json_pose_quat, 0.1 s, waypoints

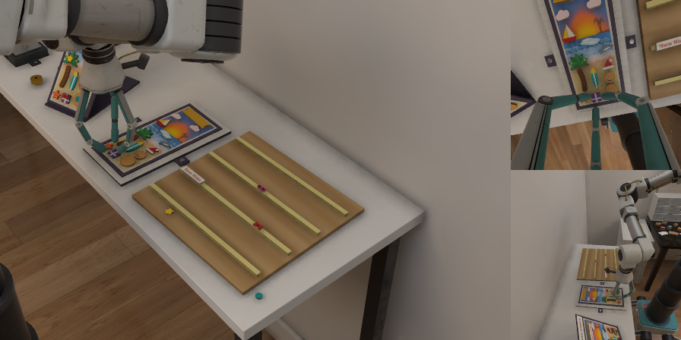R 359 163 38, 0 1 -100, -63 -78 0, 26, tips 0 -19 199, 17 10 199, -17 9 199. Base. Camera -70 -912 925, 45 62 -65, 81 -59 0
{"arm": {"position": [0.359, 0.163, 0.038], "rotation": [0.003, -0.943, 0.333, 0.003], "gripper": 0.026, "thumb": [0.000, -0.019, 0.199], "index": [0.017, 0.010, 0.199], "middle": [-0.017, 0.009, 0.199]}, "base": [0.000, 0.000, 0.000]}

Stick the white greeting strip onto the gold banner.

{"arm": {"position": [0.359, 0.163, 0.041], "rotation": [0.001, -0.943, 0.333, 0.005], "thumb": [0.000, -0.019, 0.200], "middle": [-0.016, 0.009, 0.200]}}
